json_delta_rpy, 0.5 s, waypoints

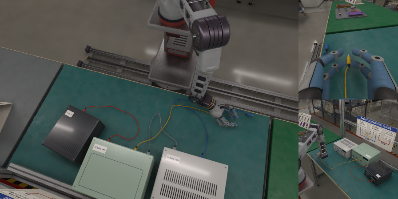R 623 455 47, 14 86 -49, 99 -16 0, 20, tips 18 -18 146, 18 17 146, -18 17 146, -18 -17 146. Base. Camera 1059 192 1092, -37 -17 -91, -31 95 -6

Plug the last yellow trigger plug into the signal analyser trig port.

{"arm": {"position": {"x": 0.8, "y": 2.9, "z": -19.4}, "rotation": {"roll": -0.3, "pitch": -0.4, "yaw": -0.5}, "thumb": {"thumb_x": 0.0, "thumb_y": 0.2, "thumb_z": 0.4}, "index": {"index_x": 0.0, "index_y": 1.0, "index_z": 0.6}, "middle": {"middle_x": 0.0, "middle_y": 1.0, "middle_z": 0.5}, "ring": {"ring_x": 0.0, "ring_y": -1.1, "ring_z": 0.6}}, "base": {"forward": 0.0, "left": 0.5, "turn_left": 0.0}}
